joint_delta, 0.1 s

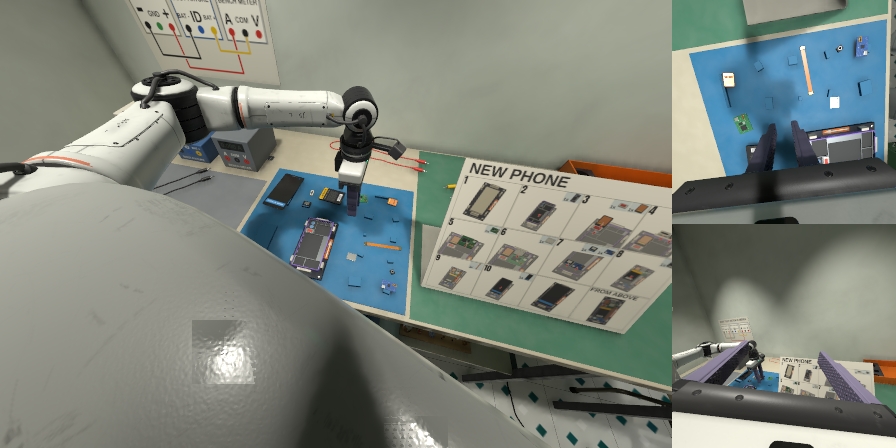R joints 10 47 65 137 -61 84 17, 314 -279 470, 69 72 -7, 67 -67 -31, 128. L joints 79 47 -86 95 -96 85 -22, 485 233 62, 0 -4 -100, -94 -34 2, 28. Torso joints 386. Base. Head 35 53. Camera 130 42 523, 49 34 -80, 58 -82 0

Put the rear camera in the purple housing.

R500499500500500500499500 L517433482433485528325500 B500500500 E499500
